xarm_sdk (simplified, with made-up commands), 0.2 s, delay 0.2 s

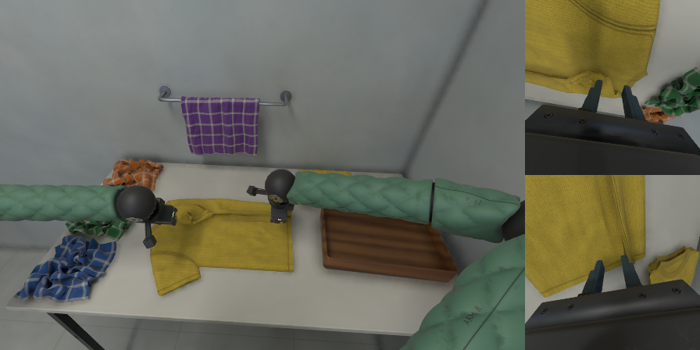R 716 -238 80, 35 0 -94, 94 0 35, 31. L 655 116 91, 47 0 -88, 0 100 0, 36. Base. Camera 121 -207 745, 77 3 -64, 5 -100 2
right.set_servo_cartesian([716.4, -237.9, 80.4, 159.8, 0.1, 90.0])
right.set_gripper_position(241)
left.set_servo_cartesian([654.5, 115.5, 90.6, 179.8, 28.2, 179.9])
left.set_gripper_position(277)
base.move(0.0, 0.0, 0.0)

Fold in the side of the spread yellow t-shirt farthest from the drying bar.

right.set_servo_cartesian([715.6, -233.5, 82.1, 159.7, 0.5, 90.0])
left.set_servo_cartesian([653.8, 120.0, 90.5, 180.2, 28.3, 180.1])
base.move(-24.2, 71.9, -0.1)
